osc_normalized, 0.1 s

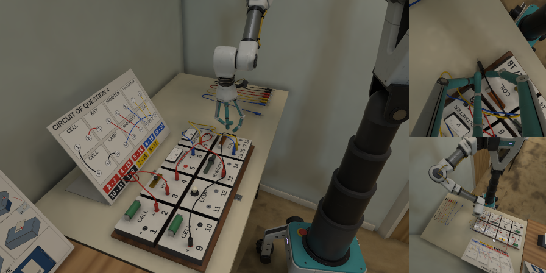R 458 -166 66, -7 -7 -99, -12 99 -6, 20, tips 0 -2 198, 23 14 199, 18 -10 178. Base. Camera 444 753 711, 9 -79 -60, -99 -12 0

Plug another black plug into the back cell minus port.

[-0.017, -0.014, -0.054, 0.000, 0.000, 0.000, 0.76, 0.000, 0.000, 0.000, 0.000, 0.000, 0.000, 0.000, 0.000, 0.000, 0.000, 0.000, 0.000]
